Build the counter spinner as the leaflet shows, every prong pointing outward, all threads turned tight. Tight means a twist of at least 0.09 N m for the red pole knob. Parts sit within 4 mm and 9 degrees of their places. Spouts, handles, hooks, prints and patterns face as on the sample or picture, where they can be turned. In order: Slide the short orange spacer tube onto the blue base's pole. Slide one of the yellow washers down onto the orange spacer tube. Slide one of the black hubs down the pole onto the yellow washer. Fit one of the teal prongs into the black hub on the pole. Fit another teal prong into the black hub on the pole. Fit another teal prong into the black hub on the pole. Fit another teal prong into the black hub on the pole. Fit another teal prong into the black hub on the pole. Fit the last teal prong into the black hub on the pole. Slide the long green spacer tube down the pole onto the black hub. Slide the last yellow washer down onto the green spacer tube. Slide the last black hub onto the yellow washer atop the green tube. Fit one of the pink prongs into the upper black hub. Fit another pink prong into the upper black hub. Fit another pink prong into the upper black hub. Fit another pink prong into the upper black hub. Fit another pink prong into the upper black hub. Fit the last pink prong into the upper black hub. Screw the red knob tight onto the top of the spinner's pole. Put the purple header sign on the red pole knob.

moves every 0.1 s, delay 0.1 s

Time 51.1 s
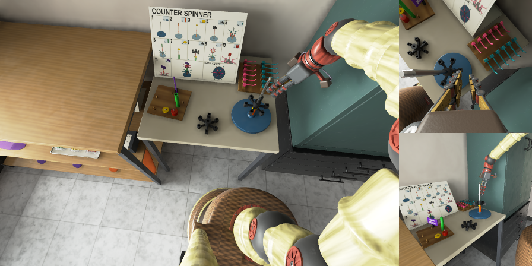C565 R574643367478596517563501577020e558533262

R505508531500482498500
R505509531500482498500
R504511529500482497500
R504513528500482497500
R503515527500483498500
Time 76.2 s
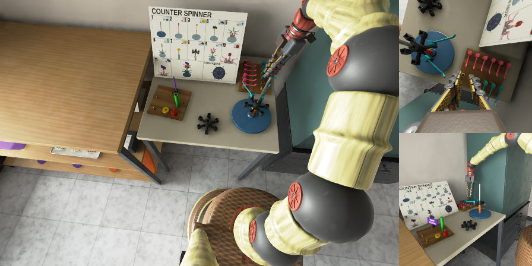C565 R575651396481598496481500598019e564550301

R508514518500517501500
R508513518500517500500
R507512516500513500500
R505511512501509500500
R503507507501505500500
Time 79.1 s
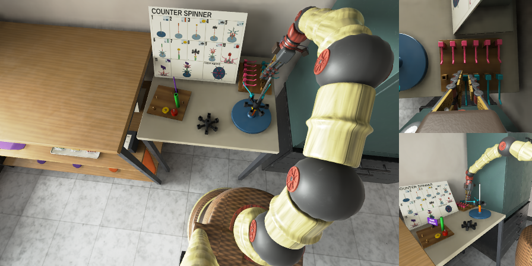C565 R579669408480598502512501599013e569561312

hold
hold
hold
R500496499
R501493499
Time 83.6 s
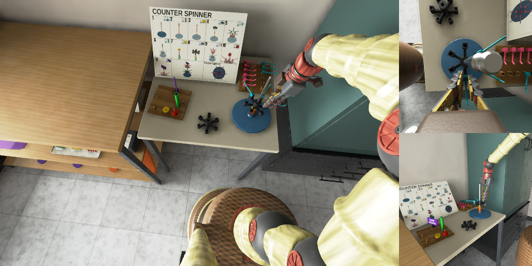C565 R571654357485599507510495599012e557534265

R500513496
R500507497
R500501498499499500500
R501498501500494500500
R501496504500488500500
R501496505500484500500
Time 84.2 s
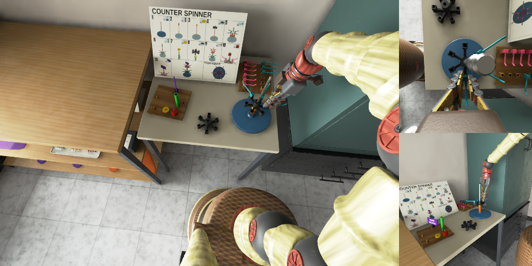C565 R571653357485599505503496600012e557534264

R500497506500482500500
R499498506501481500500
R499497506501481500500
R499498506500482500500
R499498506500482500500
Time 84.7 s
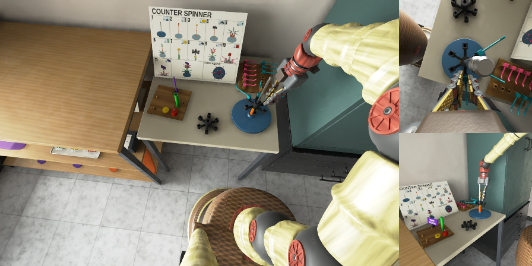C565 R570652360485599499470496595012e557536269

R498499506501481500500
R497499506501481500500
R497498505500482500500
R496499505500482501500
R496498505500482501500
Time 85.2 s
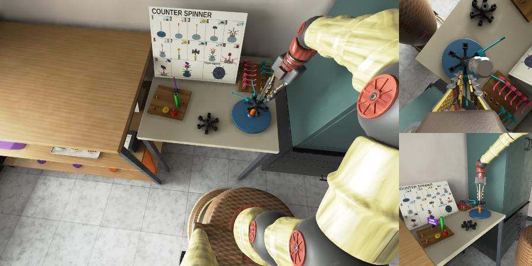C565 R569652364486599494439496579012e558537275

R496499504500482500500
R496498504500484500500
R496498503501486500500
R498499501501491500500
R500499500500496500510
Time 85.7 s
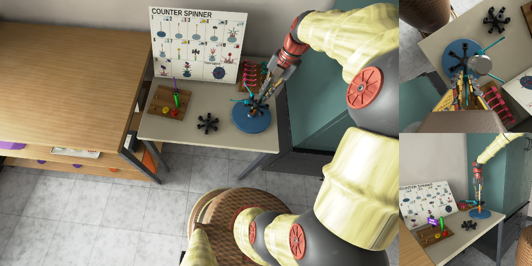C565 R566652366488599490418495558012e557539279

R500498499500499500507
hold
hold
hold
R501499499
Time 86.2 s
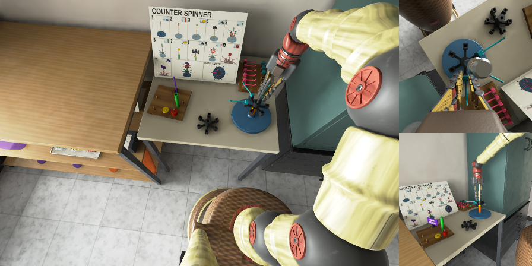C565 R566652366488599490417496556019e557539280

hold
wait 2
R501496499
R501494499
R501487499
R501482501500501501500
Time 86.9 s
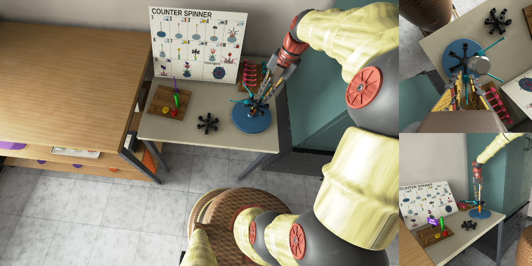C565 R566652367488599490417496556019e557539280

R503480510500505501500
R505483519499510500500
R507489525498514500500
R508495526498517500500
R509500527499518500500
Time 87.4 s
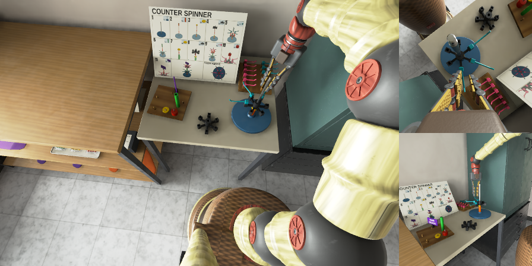C565 R568644374486599490426496567019e558539284

R508502527500518500500
R508505527500518500500
R509507526499518501500
R509509525499518501500
R509510525500518501500
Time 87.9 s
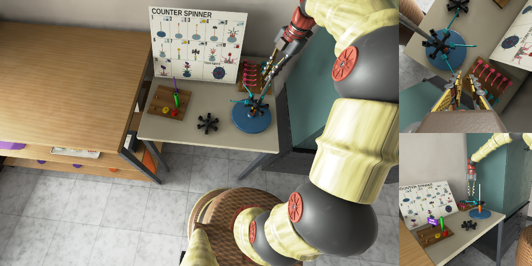C565 R572646389483598493452498588019e562546296

R509510525500518500500
R509511524500518500500
R508512524500518501500
R508512524500518501500
R508512523500518501500
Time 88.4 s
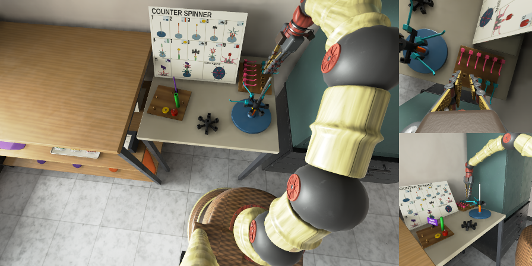C565 R576653403481598497484500599019e566554307

R508513521500517501500
R507512518500513501500
R505510516500509500500
R503506510
R502503503501501500500
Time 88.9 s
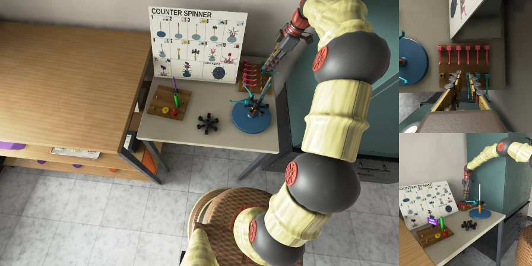C565 R580660414479598501511501599019e569562315

R501500500
hold
hold
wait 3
R501499498
R501502498
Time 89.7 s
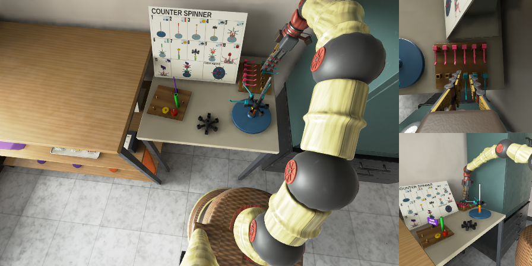C565 R580661416479598502512501599019e569563316

R500507499
R500512499
R500514499
R501512499
R501507499
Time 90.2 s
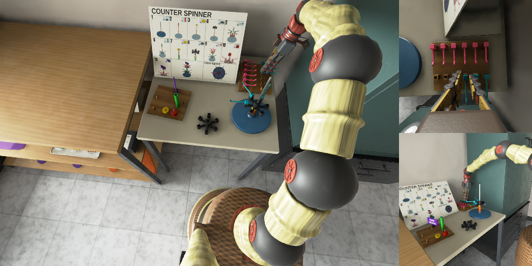C565 R580667415479598502512501599019e570565317

R501503498
hold
hold
R500499499500500500480
R500499499
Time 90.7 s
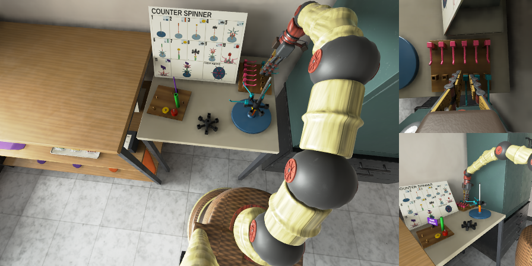C565 R580669415479598502512501599019e570566317

hold
hold
hold
hold
hold
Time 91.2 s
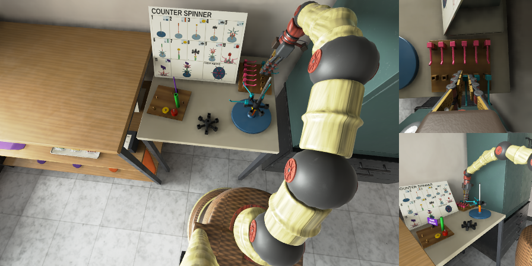C565 R580669415479598502512501599013e570566318

hold
hold
hold
R501496499
R501493499
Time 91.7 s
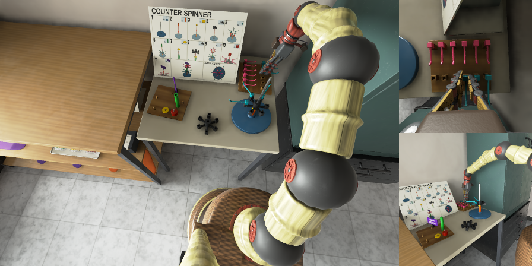C565 R580669415479598502512501599012e570566318

R501487499
R501480498
R501472494
R500466489
R496464477
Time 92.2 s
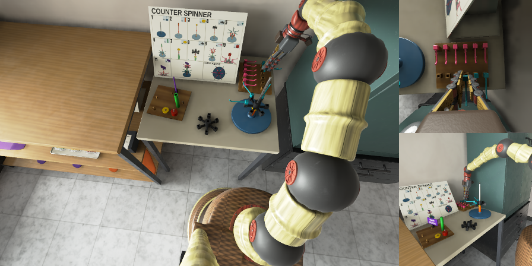C566 R580660414479598502512500599012e569563315

R492466465500500499500
R490469457
R489473453499500499500
R490480450
R491485448499499499500
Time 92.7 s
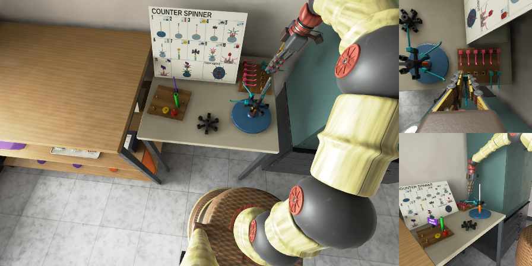C565 R576644394481598503512499599012e565546297

R492491446499499498500
R493496445
R494503447498500499500
R495507451498500499500
R496509460
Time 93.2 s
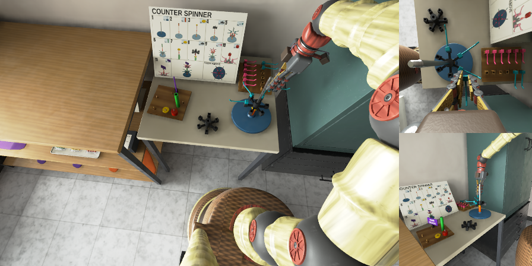C565 R572643367484599502512499599012e559535273

R497509470
R499506483
R500503492
hold
hold
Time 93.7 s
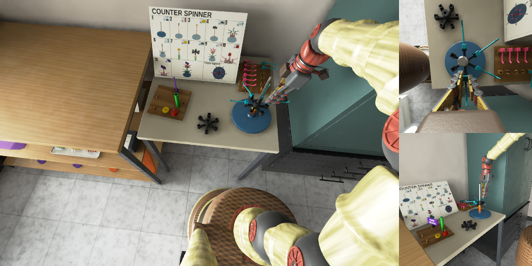C565 R571646356484599501512500599012e556533264

hold
hold
R500499498
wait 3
R501499499501500500500
R501500499501499499500
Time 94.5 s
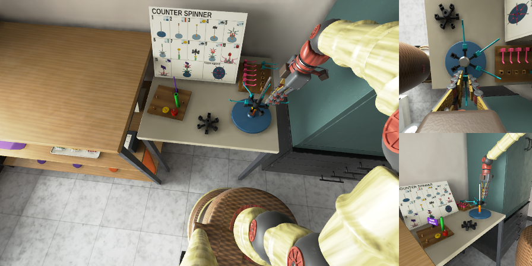C565 R571646356484599501512500599012e556533263

R500501499501499499500
R500503499
R500505498501500500500
R501507498
R501509498
